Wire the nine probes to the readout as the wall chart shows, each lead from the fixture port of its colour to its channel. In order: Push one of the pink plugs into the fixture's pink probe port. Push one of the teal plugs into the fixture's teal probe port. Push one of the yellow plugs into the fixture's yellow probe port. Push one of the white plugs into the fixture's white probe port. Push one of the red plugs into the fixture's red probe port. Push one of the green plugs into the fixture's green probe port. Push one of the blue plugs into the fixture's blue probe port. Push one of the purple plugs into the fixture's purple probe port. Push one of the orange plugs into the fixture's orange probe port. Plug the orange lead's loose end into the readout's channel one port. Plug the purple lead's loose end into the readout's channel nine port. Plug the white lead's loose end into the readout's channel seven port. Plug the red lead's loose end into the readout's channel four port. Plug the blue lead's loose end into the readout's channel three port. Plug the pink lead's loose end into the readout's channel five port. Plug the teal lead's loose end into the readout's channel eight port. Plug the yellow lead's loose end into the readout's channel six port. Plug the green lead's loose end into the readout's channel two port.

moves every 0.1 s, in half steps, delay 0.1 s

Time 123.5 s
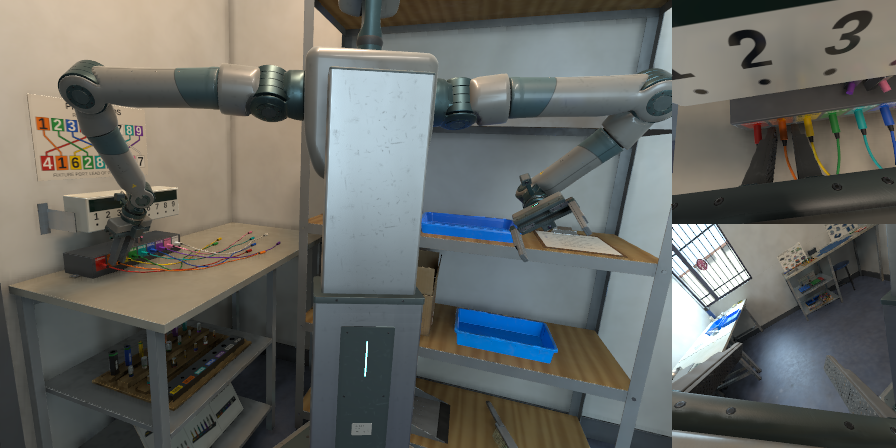C512 R625547445475533409431559541128e680461465 L320599534456588516534500594022e349469475

Re502500501 L513474495e503492473
L526450494
L544428503
L556420517
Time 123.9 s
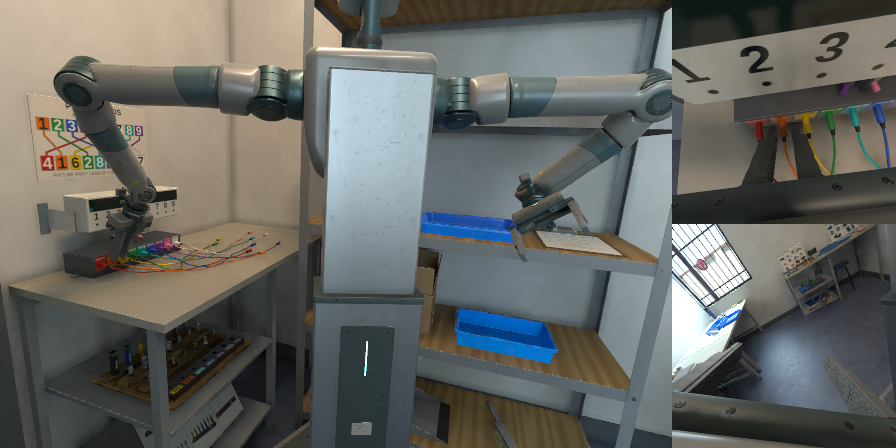C512 R625547445475533409431560541128e680461465 L323594533456588516534500594022e350467472

L565418541
L568424559
L571430573501500503500
L571434580
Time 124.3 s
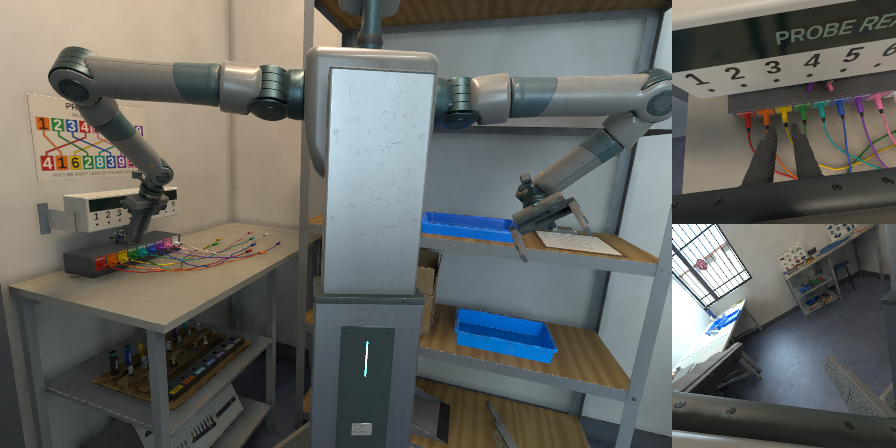C512 R625547445475533409431559541128e680461465 L334580541456588517534500594022e350464467

L570438581
L571440584
L570442586501500503500
L568444587
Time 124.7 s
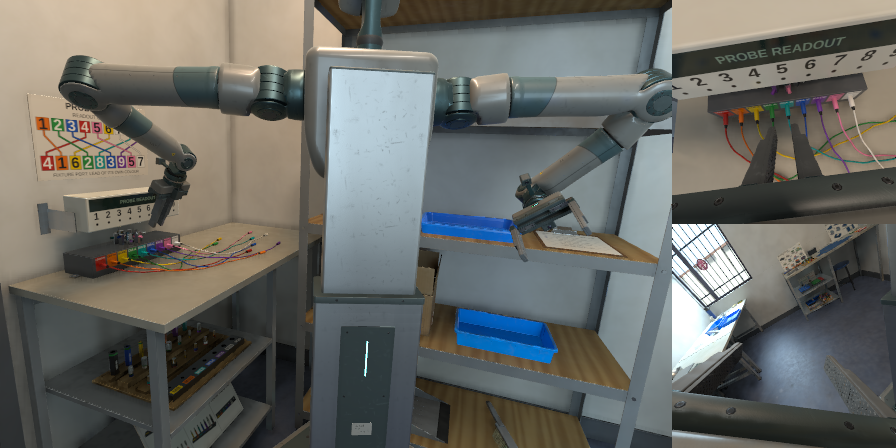C512 R625547445475533409431559541128e680461465 L346569556455587517534499594022e349467474

L565448588
L560452579499500502500
L542466555
hold
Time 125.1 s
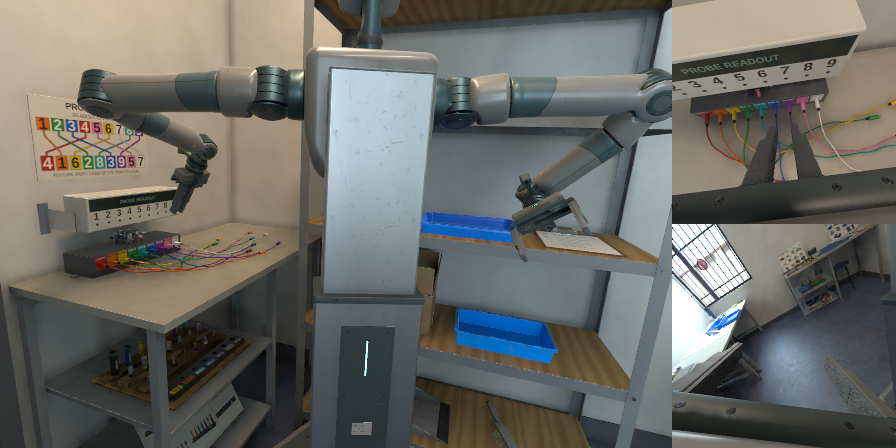C512 R625547445475533409431559541128e680461465 L357560571454587517534500594022e349471489

hold
L501498498
hold
hold
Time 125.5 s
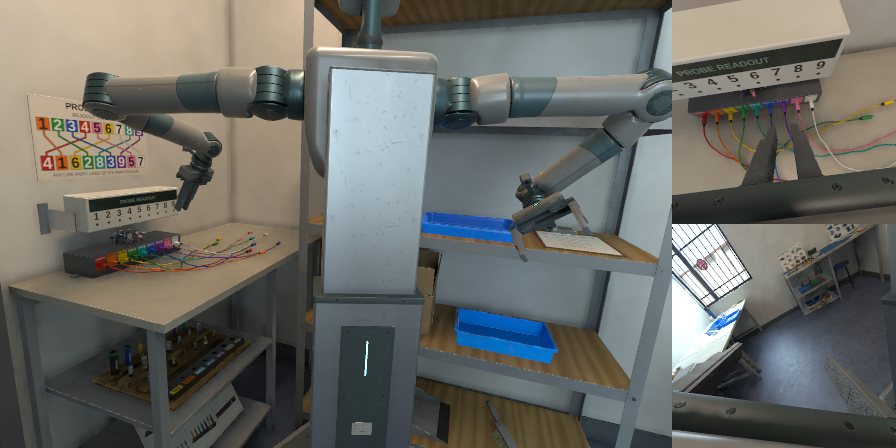C512 R625547445475533409431559541128e680461465 L359558573453587517534500594022e349472492

R500502500
R501506498e500504504 Le499502497
R501510498e500508504 Le500506496
R501514498e499514502 Le500510496
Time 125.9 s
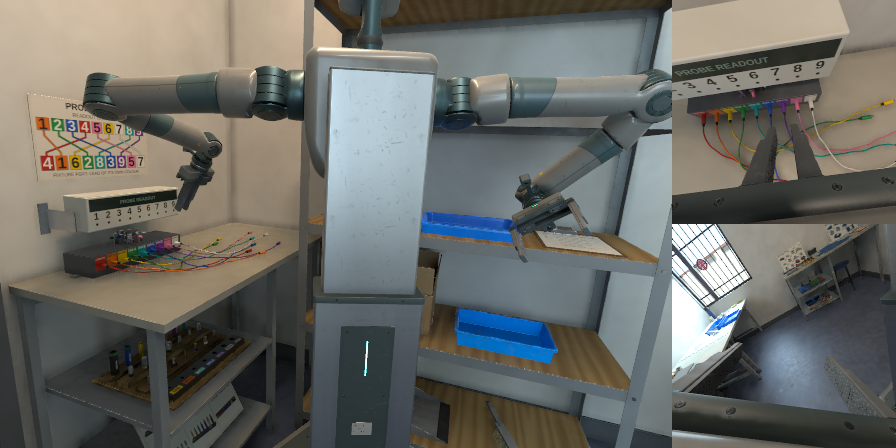C512 R625548445475533409431559541128e680461466 L359559573453587517534500594022e349472493

R501518498e500518500 L499496497e499516493
R499522497e500524500 Le499520493
R499528497e500528500 Le499524491
R499532497e501532498 Le499526491
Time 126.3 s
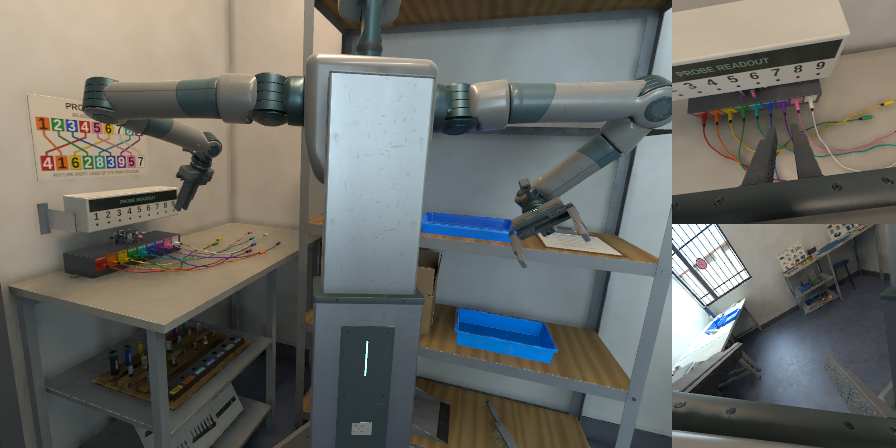C512 R625551445475533409431559541128e680464466 L359558573453587517534500594022e349475491

R501536498e501536498 Le499530491
R501540498e499540497 Le499532491
R501542498e500542500 Le499536491
R501546498e500546500 Le499538491
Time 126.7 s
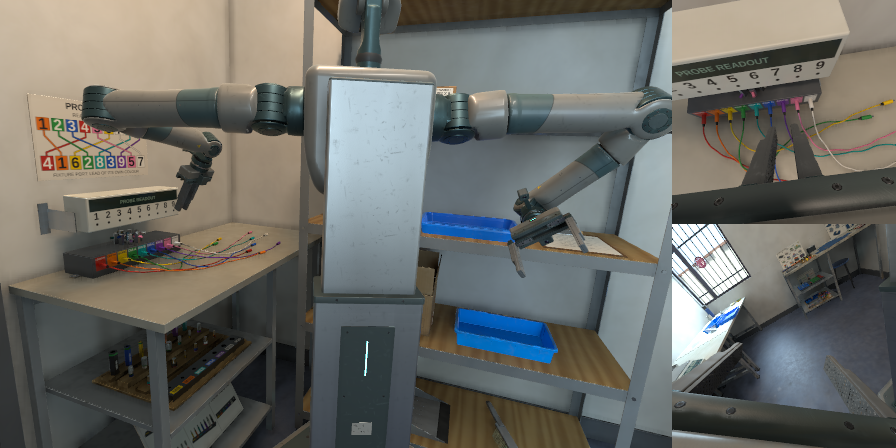C512 R625558445475533409431559541128e680471466 L359558573453587517534500594022e349480490

R501548498e499548502 Le499540491
R501550498e501550503 L501498498e499542493
R501552498e501550503 Le500542494
R501554498e502552505 Le500542496
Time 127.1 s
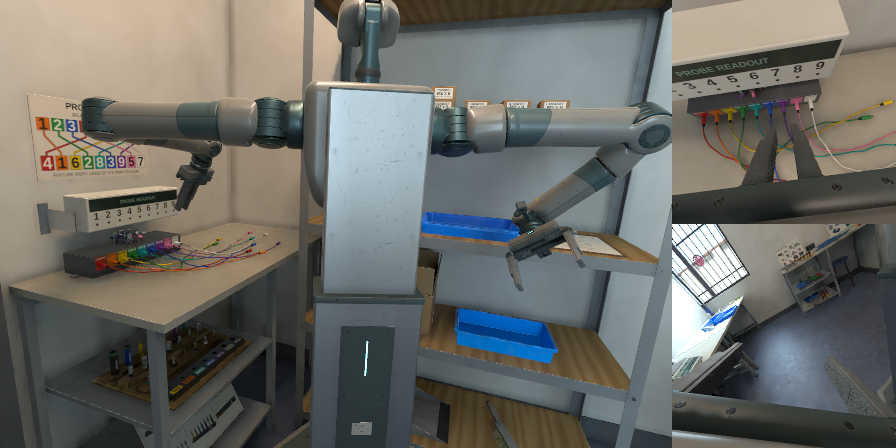C512 R625567445475533409431559541128e680479466 L359558573453587517534500594022e349487488

R501554498e501552507 Le500542496
R501554498e502550505 Le499542497
R499550497e501548503 Le501542498
R499548497e500548500 Le500542500
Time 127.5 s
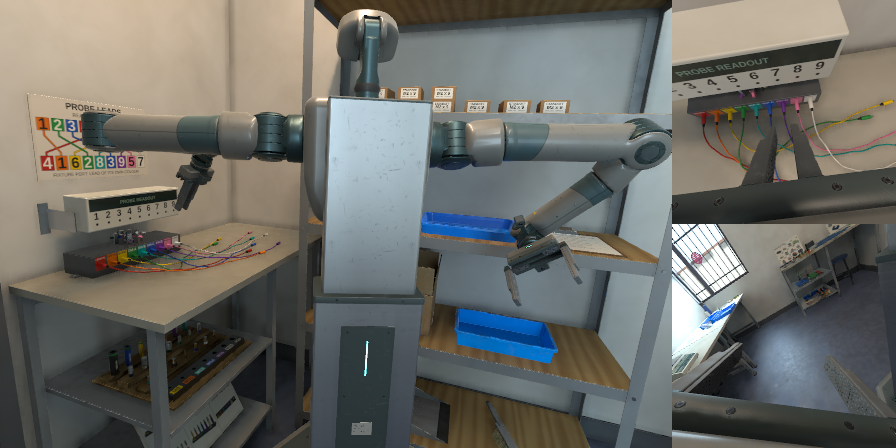C512 R625577445475533409431559541128e680488468 L359558573453587517534500594022e349494487

R499546497e500548500 Le500542500
R501546498e499546497 Le500542500
R501546498e499546497 Le499542502
R500546500e500546500 Le501542503
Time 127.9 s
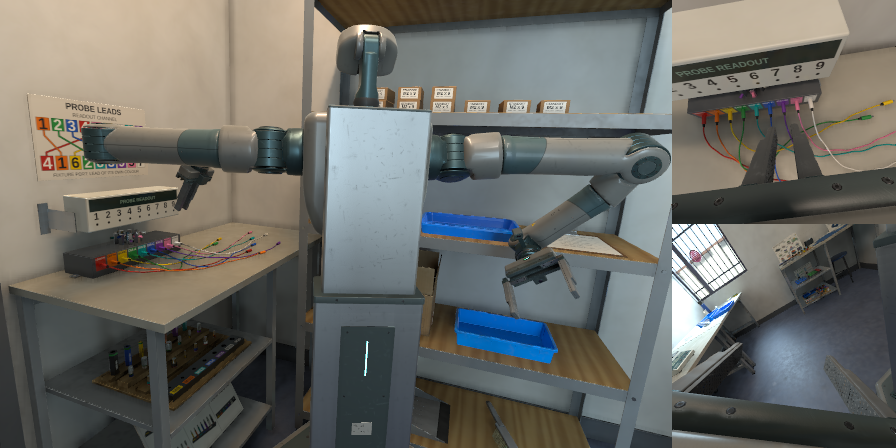C512 R625585445475533409431559541128e681497468 L359558573453587517534500594022e349502487

R500546500e500546500 Le500542504
R500544500e500546500 Le500542504
R501542498e500544496 Le500542506
R501540498e499544493 L501500498e501542507
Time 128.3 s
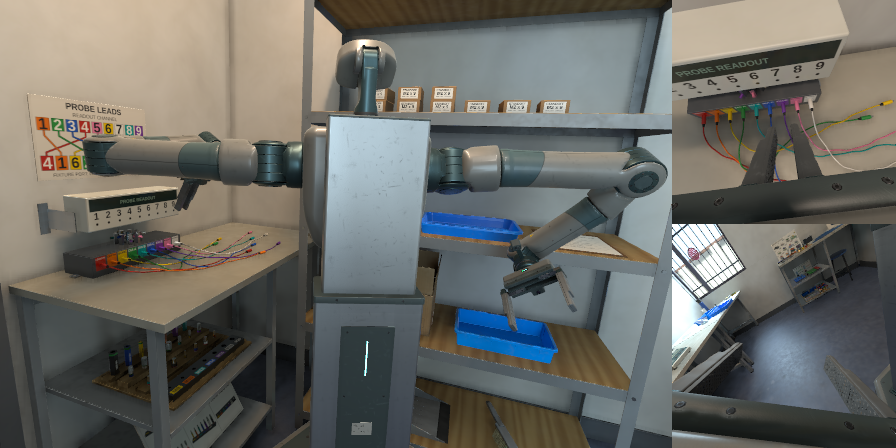C512 R625593445475533409431559541128e681505468 L359558573453587517534500594022e349509488

R499538497e498542490 Le501540509
R499534497e498540490 Le501540509
R501530498e499534493 Le501532507
R501526498e499528497 Le500526506
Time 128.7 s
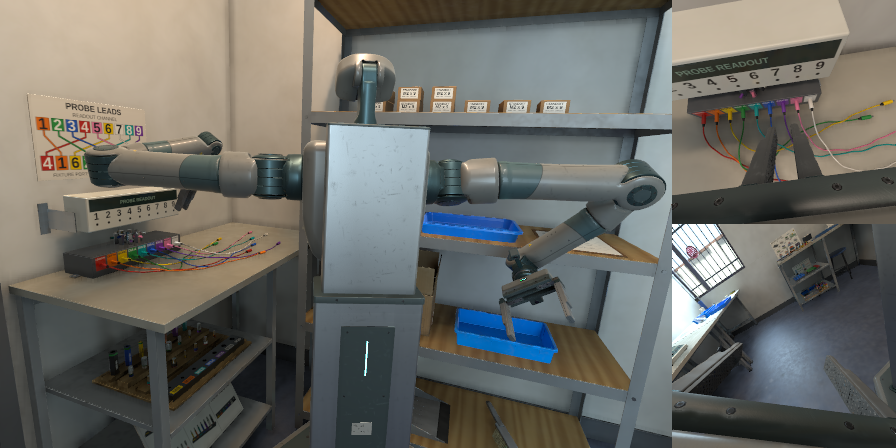C512 R625600445475533409431559541128e680512466 L359558573453587517534500594022e349516489

R501522498e500522500 L499500497e500518504
R501518498e499518502 Le501516503
R501512498e500510500
R501508498e499510502 L501500498
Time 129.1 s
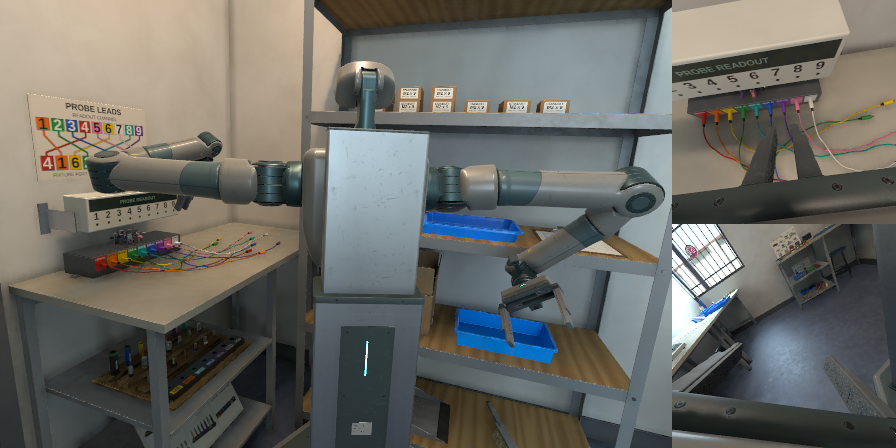C512 R625603445475533409431559541128e680517466 L359558573453587517534500594022e349520490

hold
hold
hold
hold
L531504515500510500500
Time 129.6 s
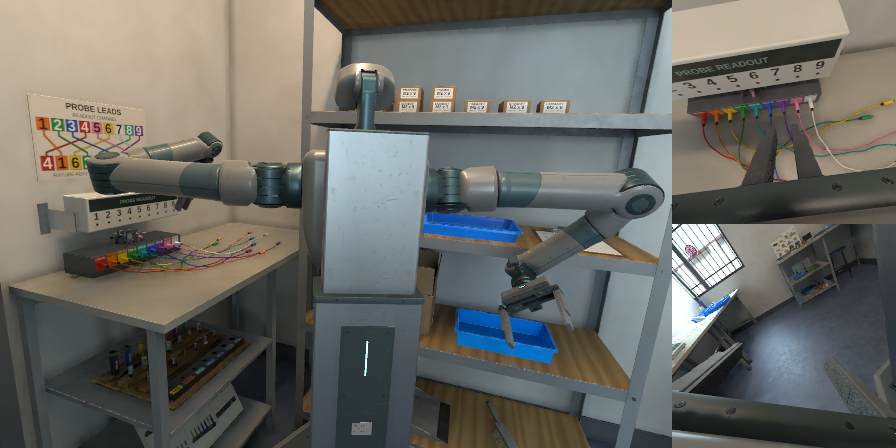C512 R625604445475533409431559540128e680518466 L359558573453587517534500594022e349521490

L563508531501522498500
L584514544499534497500
L584518544499540497500
L577522539497542497500e505498528
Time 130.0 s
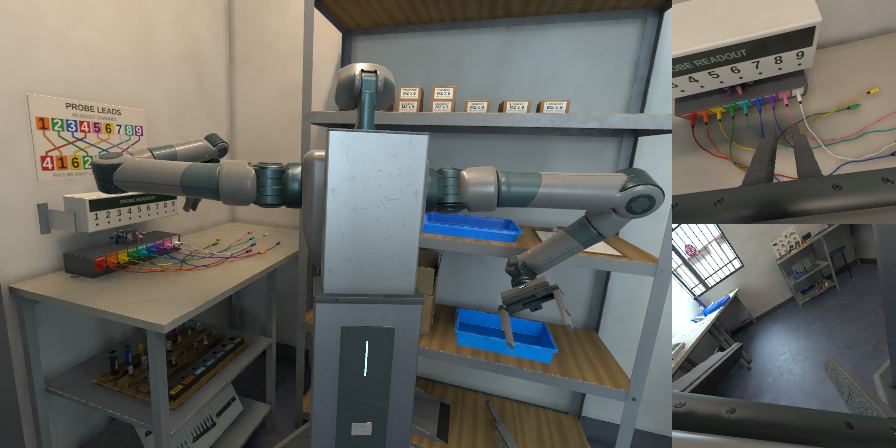C512 R625604445475533409431559541128e680518466 L367560577456587522544500590022e350521495

L570524534497544497500e504494517
L567524532497544497500e500498515
L564524529497546497500
L562526528498544495500
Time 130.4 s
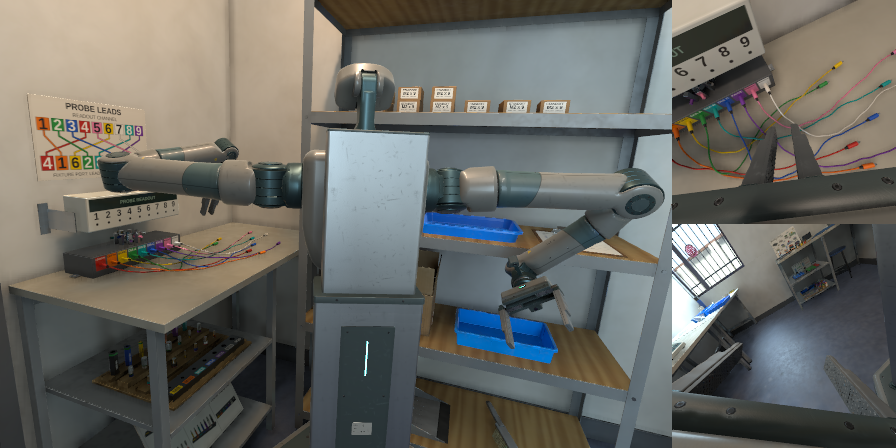C512 R625604445475533409431559541128e680518466 L380564585464588531566501575022e350521501

L560526527498544495500
L558526527499544497500
L556526526499546497500
L556526526497546497500
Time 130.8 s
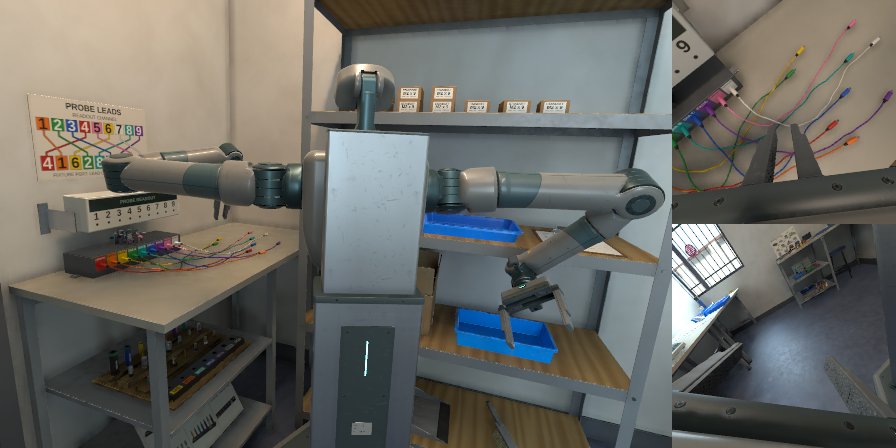C512 R625604445475533409431559541128e680518465 L389568590474589537582500557022e351522503

L555528525496544498500
L555530523496544498500
L557530524496544498500
L557530524496544498500
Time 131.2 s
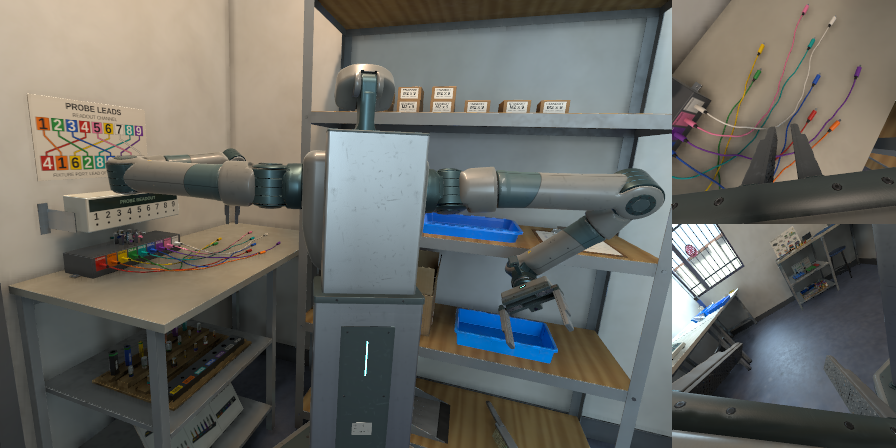C512 R625604445475533409431559541128e680518465 L399574595485590540595501533022e351523507

L558532522496544498500
L558536522498544499500
L560540523498544499500
L561544526498544499500e514508543
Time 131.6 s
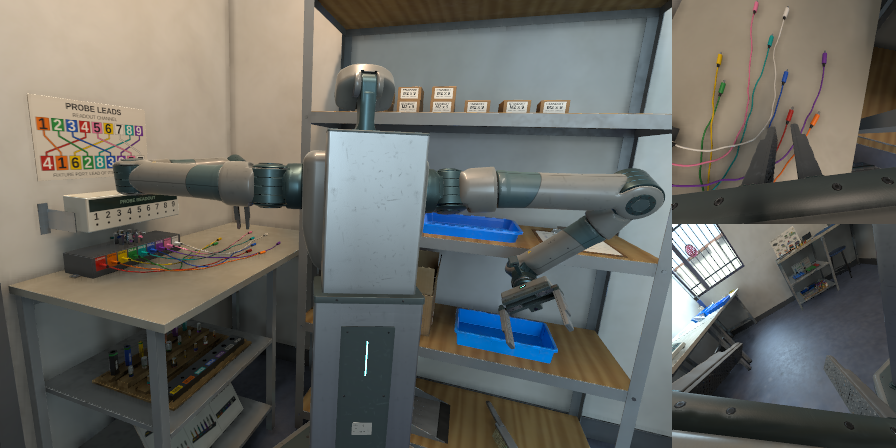C512 R625604445475533409431559541128e680518465 L411580600499592540600501502022e353525512

L563548526496544500500
L561560526497540501500
L554566521498532499500
L536550513500520500500
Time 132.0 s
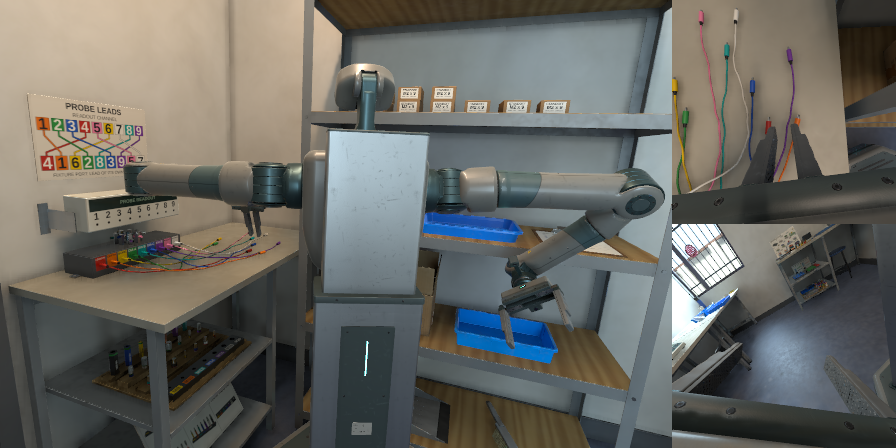C512 R625604445475533409431559541128e680518466 L422589605509593537597501476022e355527521

hold
hold
hold
L499524497514496493503
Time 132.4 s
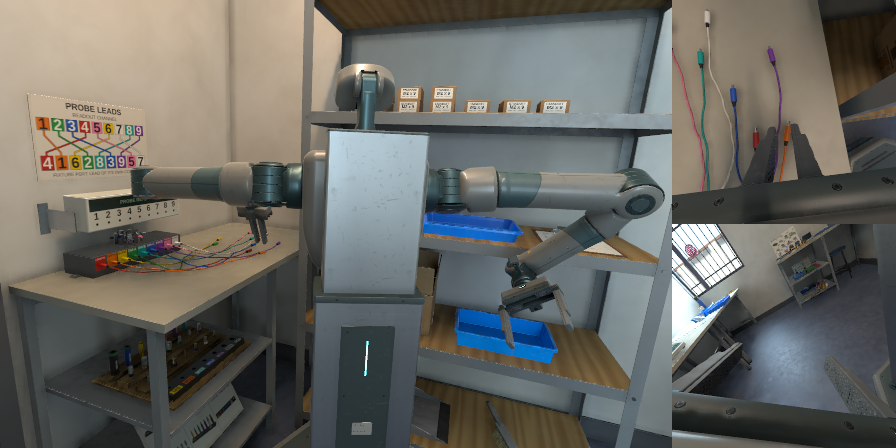C512 R625604445475533409431559541128e680518465 L426596607512593536594501467022e357530524

L499548497526494489500
L498556495524496490500
L502542494
L516522494505500498500
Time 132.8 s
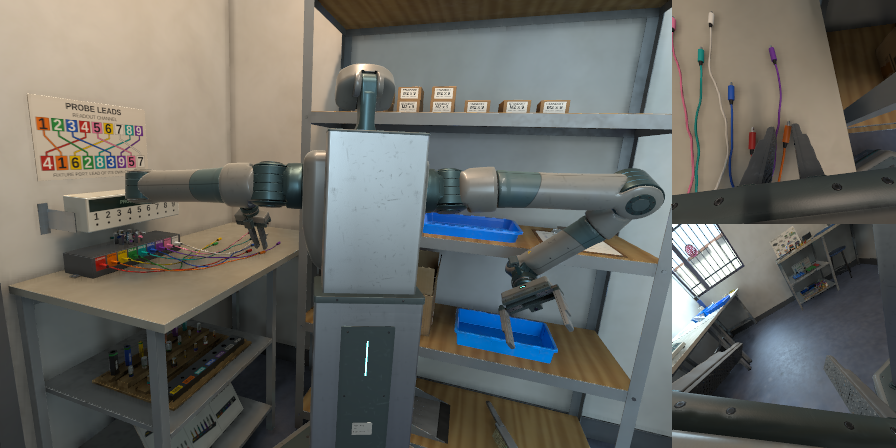C512 R625604445475533409431559541128e680518465 L426602607514588545595500470025e355533518

L531510489
L528506490
L516506494
L503506497
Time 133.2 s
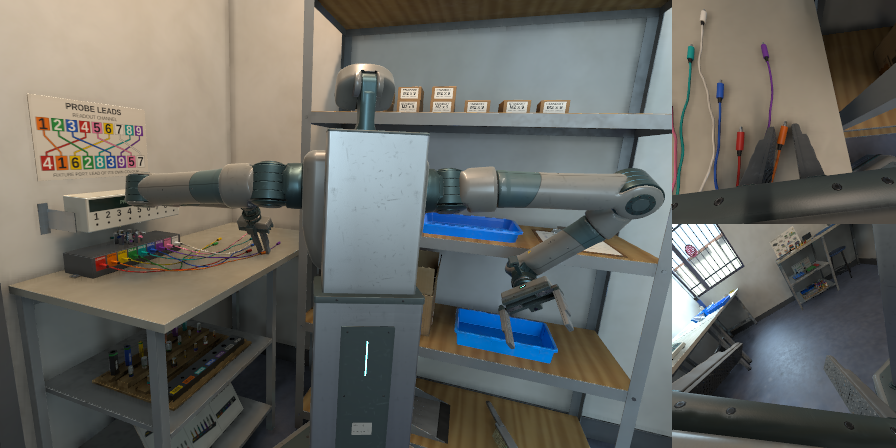C512 R625604445475533409431559541128e680518466 L430606606515587547595500470025e355535519

hold
hold
hold
L501500498500500500475
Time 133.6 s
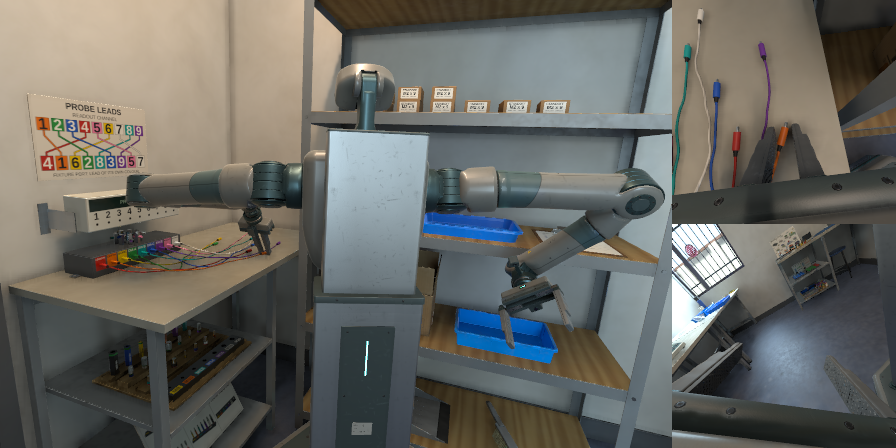C512 R625604445475533409431559541128e680518466 L431607605515587548595500470025e356536520

hold
hold
hold
hold
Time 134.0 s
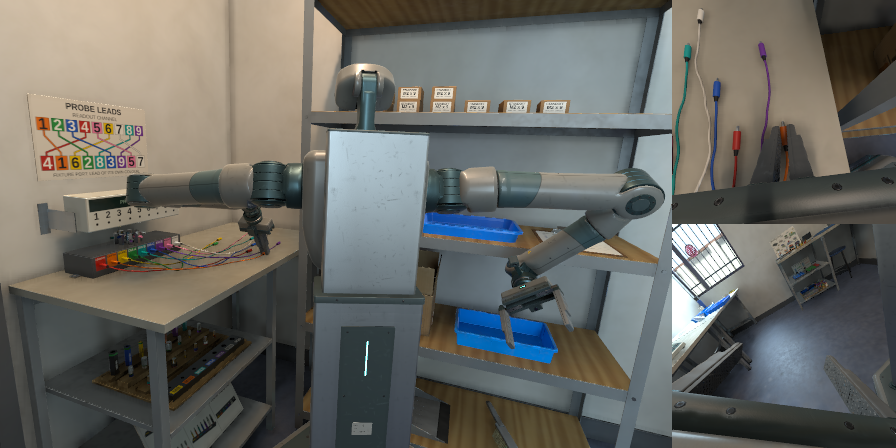C512 R625604445475533409431559541128e680518466 L431607605515587548595500470010e356536520

hold
hold
L501500498501500498513
hold
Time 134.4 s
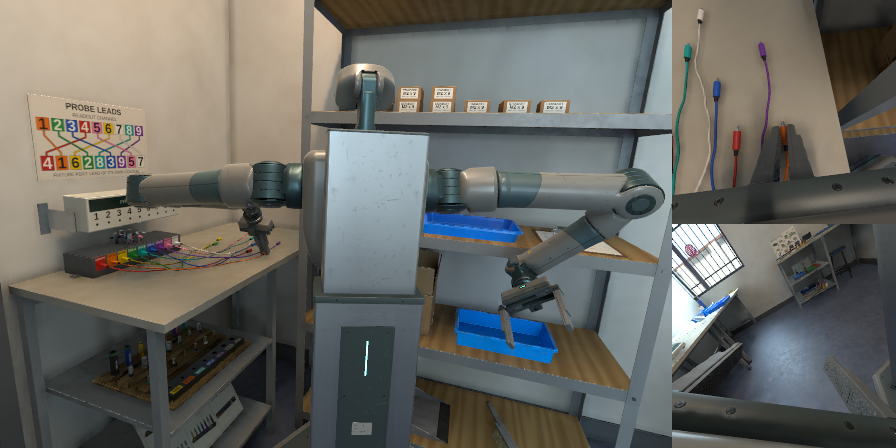C512 R625604445475533409431559541128e680518466 L431607605515587548595500470010e356536520

hold
hold
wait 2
L498482499
L498464499
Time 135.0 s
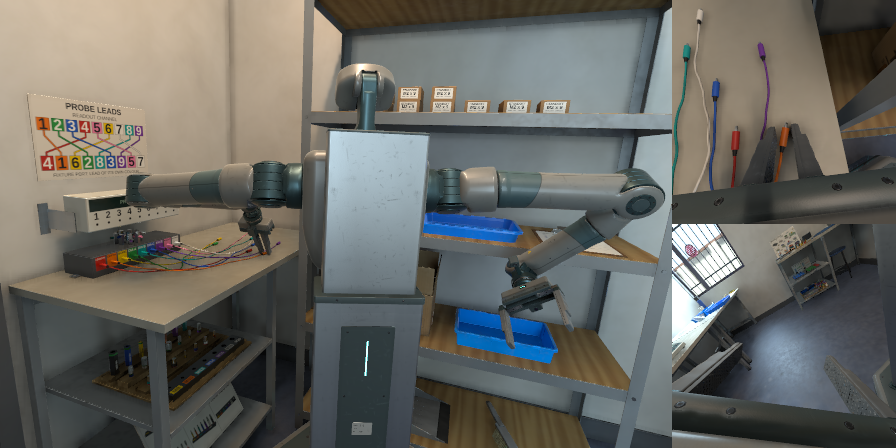C512 R625604445475533409431559541128e680518466 L431606605516586548595499470023e356536519

L498440499
L499434497
L499450497
hold
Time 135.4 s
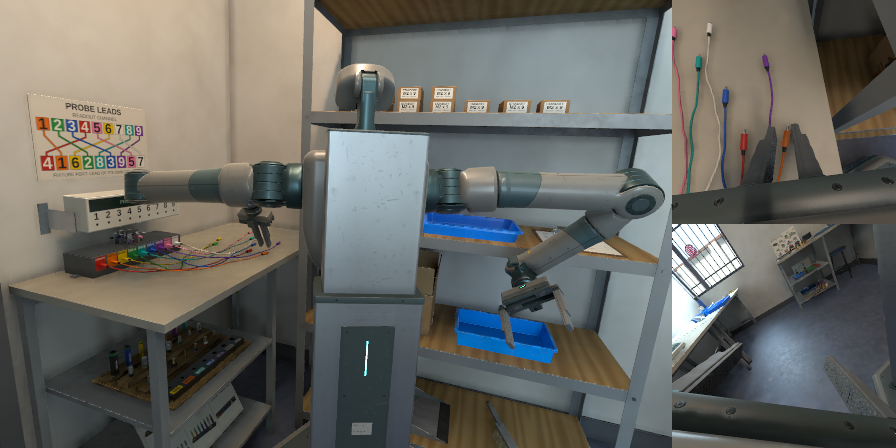C512 R625604445475533409431559541128e680518466 L431597605516586548595499470023e355533519

hold
L500498500
hold
L499500497500502500500
L496504494500512500500
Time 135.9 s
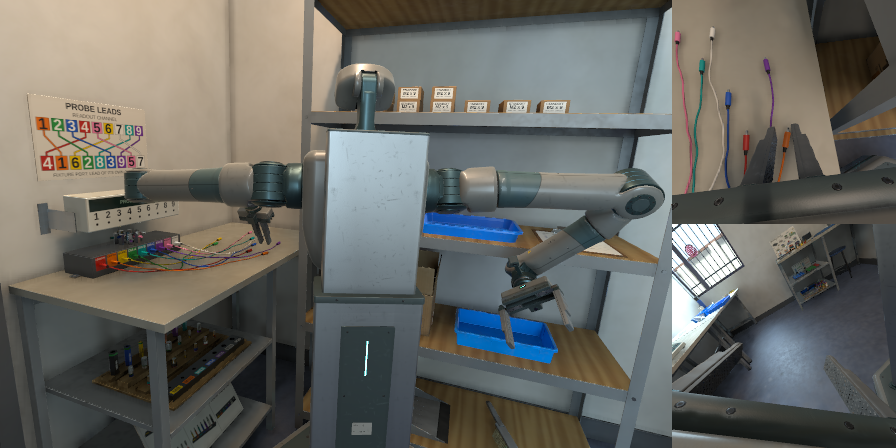C512 R625604445475533409431559541128e680518466 L431595605516586548595499470023e355532519

L493510491499524502500
L494516489500532500500
L497520492500536500500
L500526494500534500500
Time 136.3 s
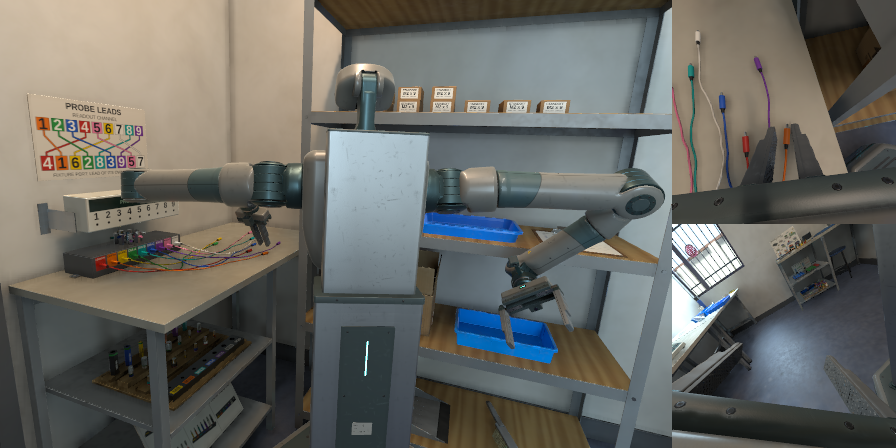C512 R625604445475533409431559541128e680518466 L430598604522587545590500456023e354532516

L503532497502528501500e499500497
L502538496502518501500
L502540496
L499528497
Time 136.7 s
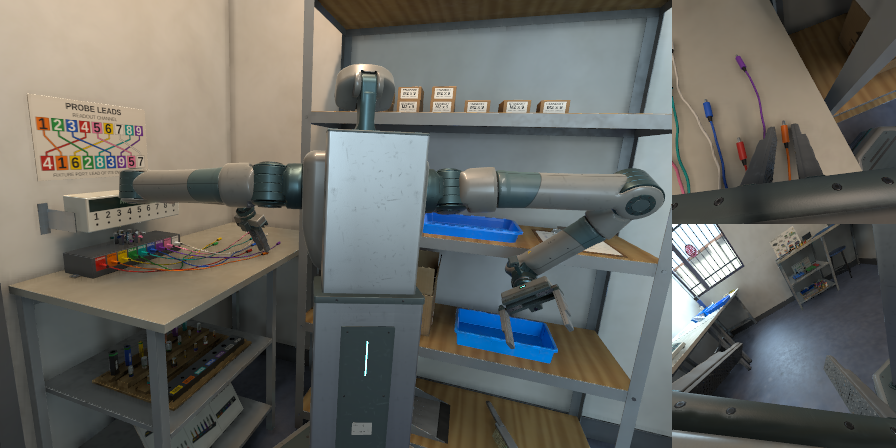C512 R625604445475533409431559541128e680518465 L430604604528587541582500443023e354532515

hold
hold
hold
hold
L501498498500500500476
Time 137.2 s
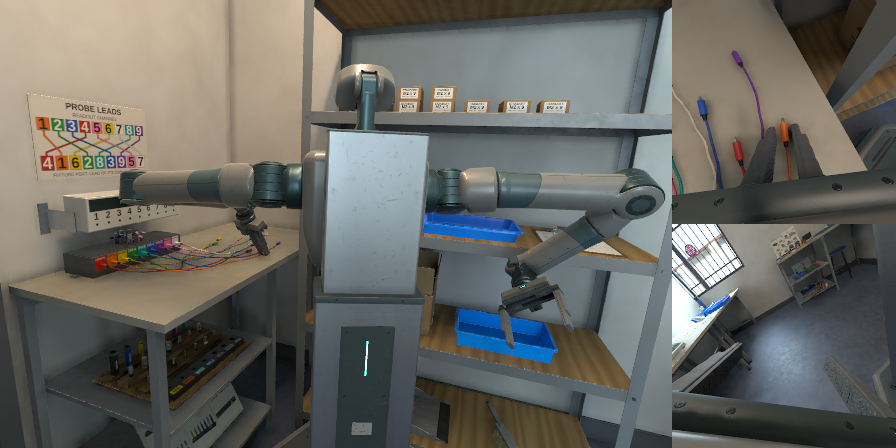C512 R625604445475533409431559541128e680518465 L430607604529587541582500442023e354533515

hold
hold
hold
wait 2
L488470488500496500500
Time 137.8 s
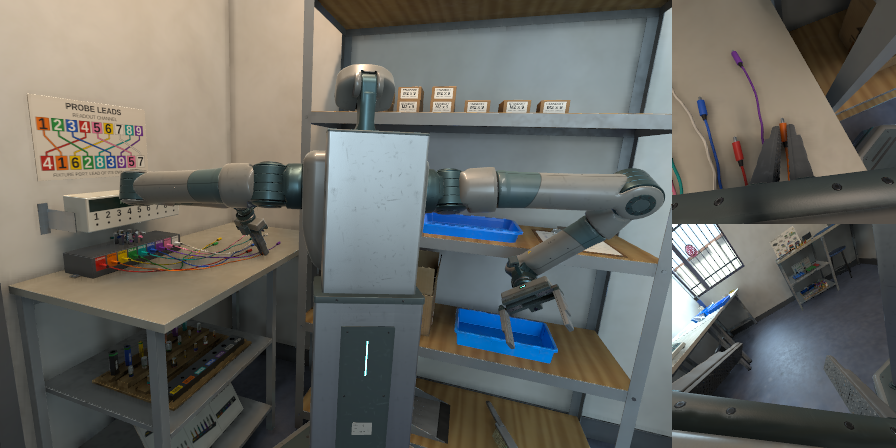C512 R625604445475533409431559541128e680518465 L430606604529587541582500442010e354533515

L475440477498492499500
L452420458498480499500
L435418442500470500500
L422426433500462500500
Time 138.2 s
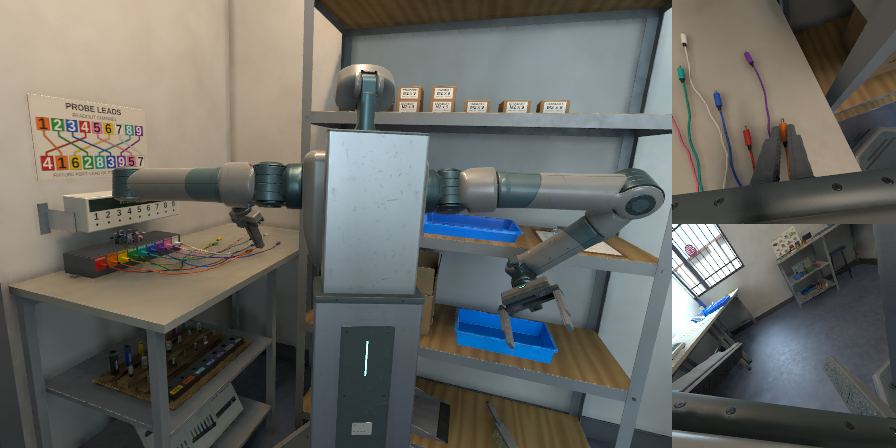C512 R625604445475533409431559541128e680518465 L425597599526587543586500449010e352530509

L417434428500458500500
L415444429497456501500
L417452430497456501500
L418456433497454501500
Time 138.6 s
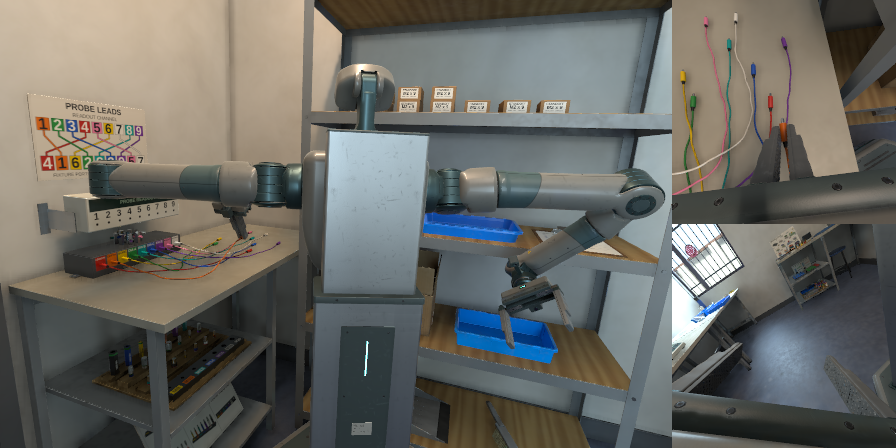C512 R625604445475533409431559541128e680518465 L410585586514587548596500473010e349525490

L419462434500454500500
L421464434500454500500
L423466435500456500500
L422466437497456501500e511494427
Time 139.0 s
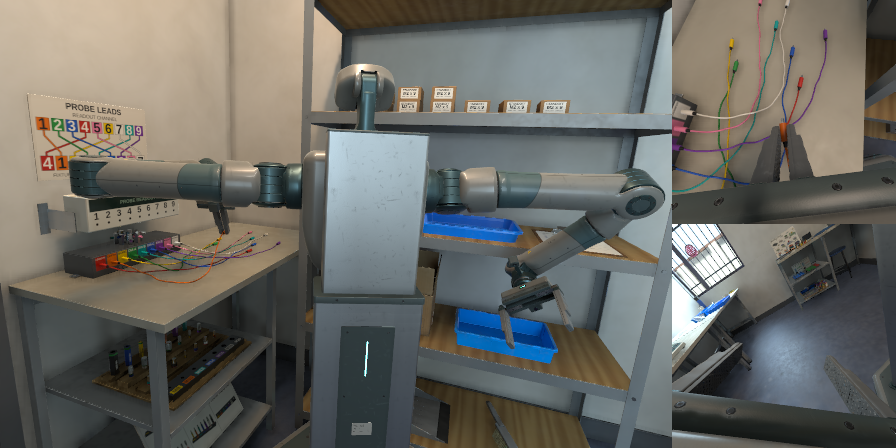C512 R625604445475533409431559541128e680518465 L396579575500587550600500501010e350522472

L422470437497454501500e512500429
L424472438497454501500
L424474438498454499500
L422474437500454500500
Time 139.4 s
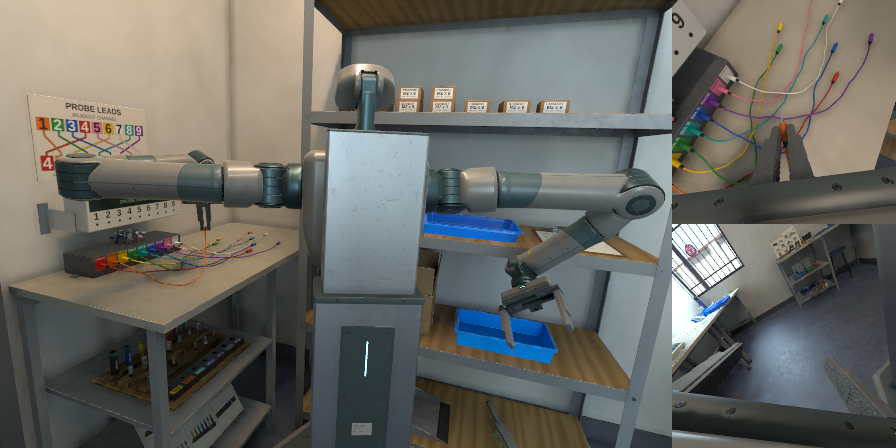C512 R625604445475533409431559541128e680518465 L383573563486587547596500528010e352521458

L421474436500454500500
L421476436499454502500e518502442
L419476435497456501500
L417478435497456501500
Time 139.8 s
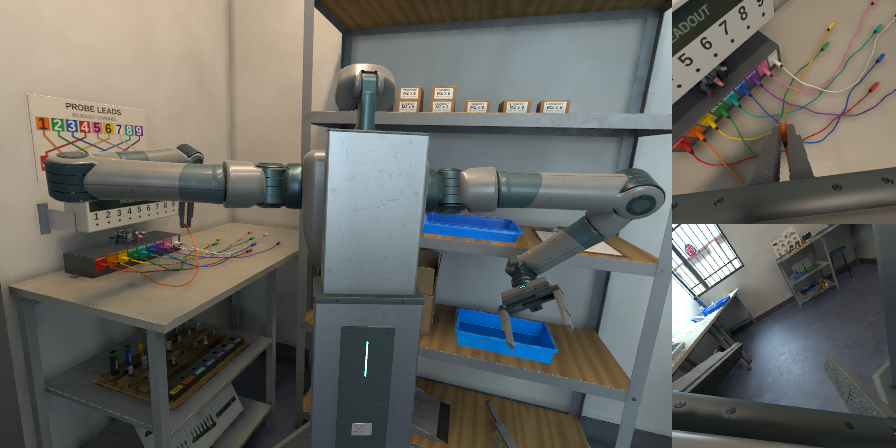C512 R625604445475533409431559541128e680518465 L369569552474587541584500554010e356520447

L415478434498454499500
L411480432500454500500
L408480431500454500500e522498453
L400482428499454502500e521502461
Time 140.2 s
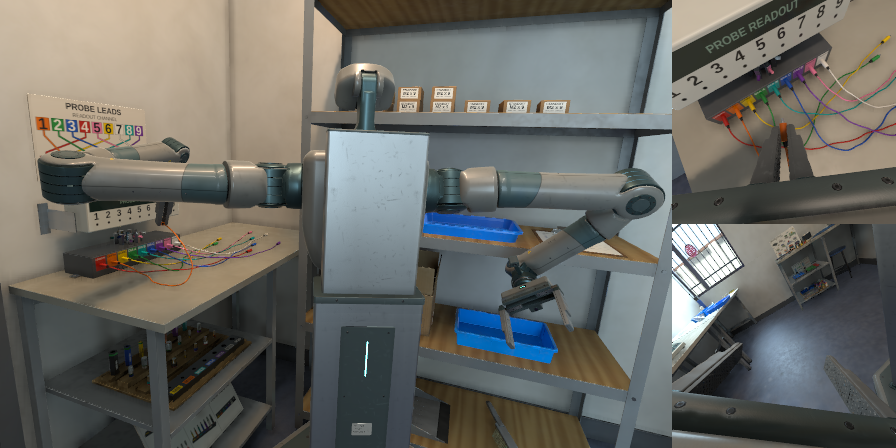C512 R625604445475533409431559541128e680518466 L353565540465588532566500575010e360520438

L396484428499456502500
L392488433499458502500
L391494439499462502500
L399504456500472500500e507500488
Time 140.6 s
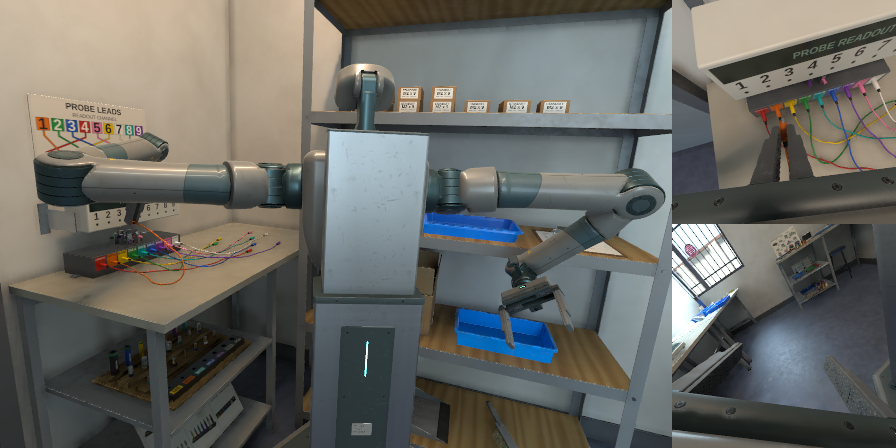C512 R625604445475533409431559541128e680518465 L335563527457588521544500590010e364519430

L414514472499482502500
L445512488
L473508497499496502500
L493500501
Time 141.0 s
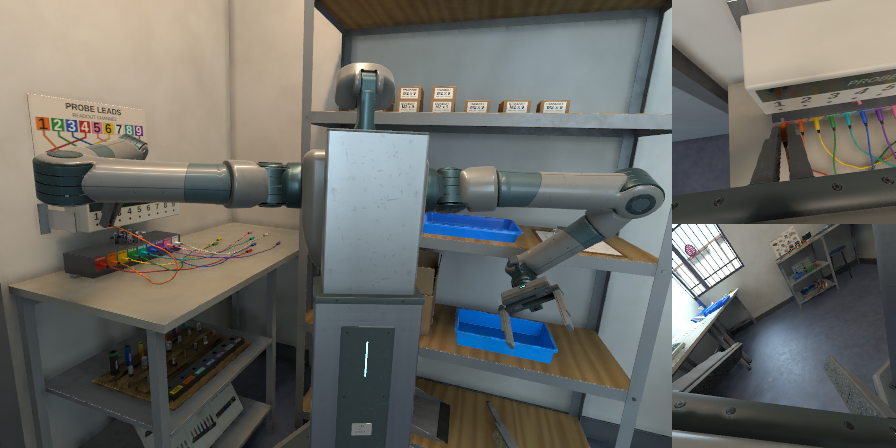C512 R625604445475533409431559541128e680518466 L321565522455588516534500594010e365519429

hold
hold
hold
hold
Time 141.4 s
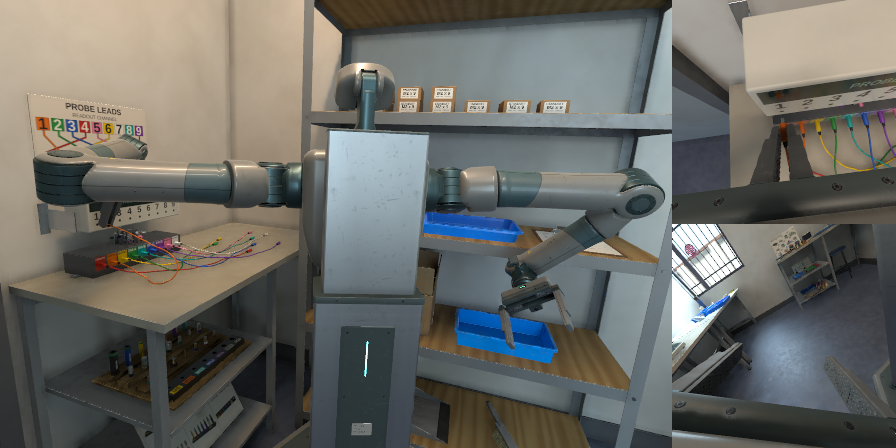C512 R625604445475533409431559541128e680518466 L321565522455588516534500594010e364519429

L502500501
L503500503
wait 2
L500498500
hold
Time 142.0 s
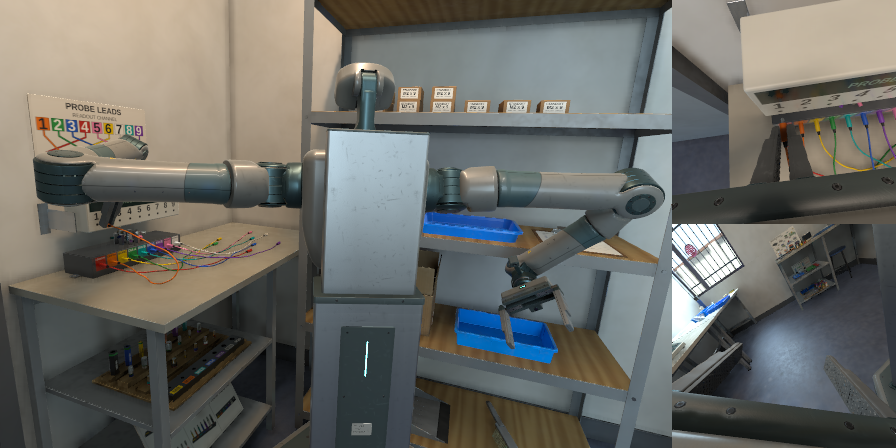C512 R625604445475533409431559541128e680518466 L321565523455588516534500594010e364519429

hold
L493500501
L486500503
L478500506
L472500510
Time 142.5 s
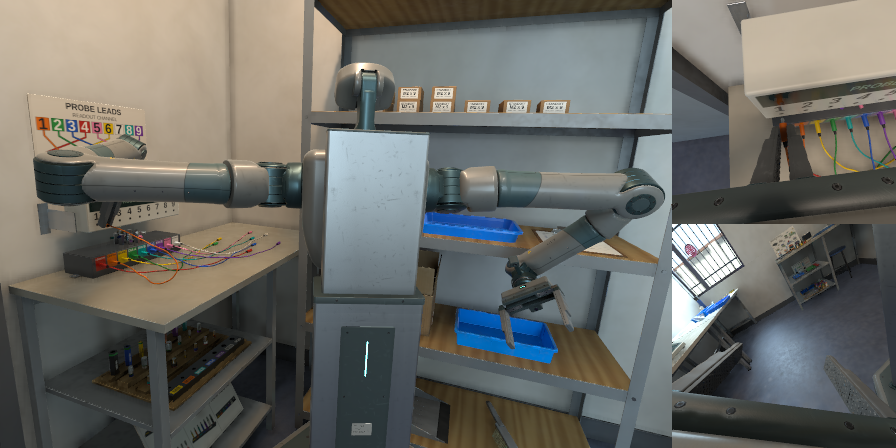C512 R625604445475533409431559541128e680518466 L320565523455588516534500594010e364519430

L469500511
L469500511500500500500
L472500510
hold
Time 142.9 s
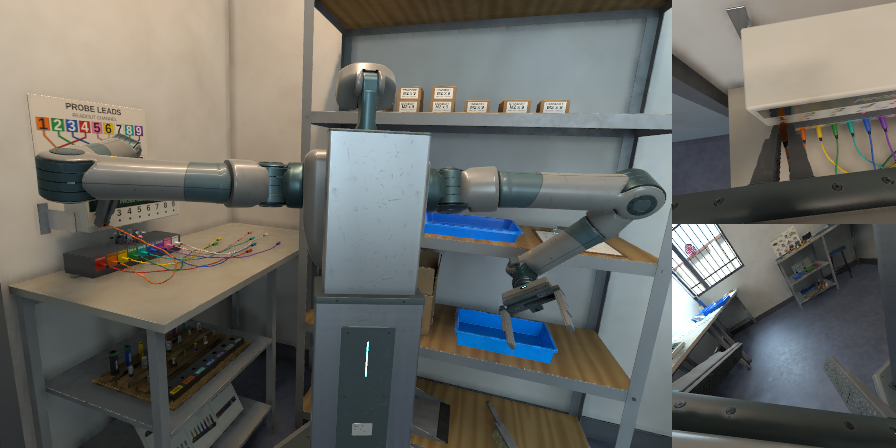C512 R625604444475533409430559541128e680518466 L316565524457589516534500594010e363518432

hold
hold
L493500501e503510493
L503498499
L505498498
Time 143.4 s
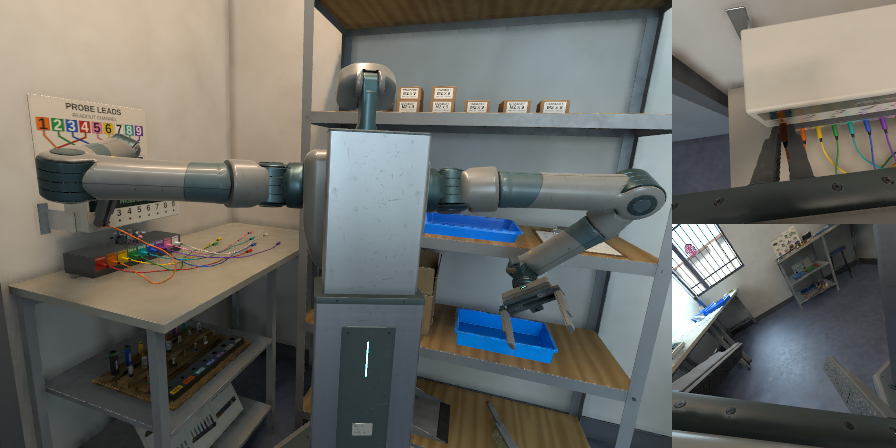C512 R625604444475533409431559541128e680518466 L316565524457589515534500594010e363518433

hold
hold
L503498499
hold
L503498499500500500511
